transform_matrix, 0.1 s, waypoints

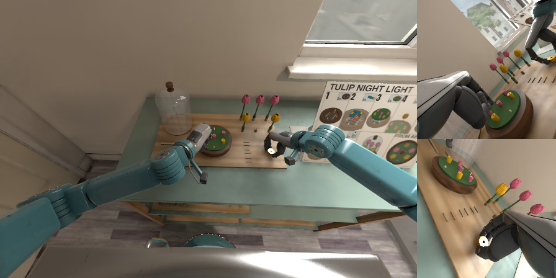R 474 -242 29, 0 0 -100, 93 38 0, 20, tips 15 27 125, 24 62 126, 7 62 126. L 476 9 99, 48 -22 -85, -77 36 -53, 0, tips 21 -44 81, 17 -48 124, 6 -43 74. Base. Camera 144 2 548, 59 1 -80, 2 -100 0
right matrix: -0.378 0.926 0.002 0.474 0.926 0.378 -0.002 -0.242 -0.003 0.001 -1.000 0.029; gripper: 0.020; thumb: 0.015 0.027 0.125; index: 0.024 0.062 0.126; middle: 0.007 0.062 0.126
left matrix: -0.421 -0.770 0.480 0.476 -0.907 0.357 -0.224 0.009 0.001 -0.529 -0.848 0.099; gripper: 0.000; thumb: 0.021 -0.044 0.081; index: 0.017 -0.048 0.124; middle: 0.006 -0.043 0.074
base: 0.000 0.000 0.000

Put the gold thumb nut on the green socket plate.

right matrix: -0.379 0.925 0.004 0.474 0.925 0.379 -0.003 -0.243 -0.004 0.002 -1.000 0.028; gripper: 0.003; thumb: 0.016 0.042 0.121; index: 0.023 0.056 0.124; middle: 0.007 0.057 0.123
left thumb: 0.021 -0.045 0.080; index: 0.017 -0.048 0.125; middle: 0.007 -0.043 0.075
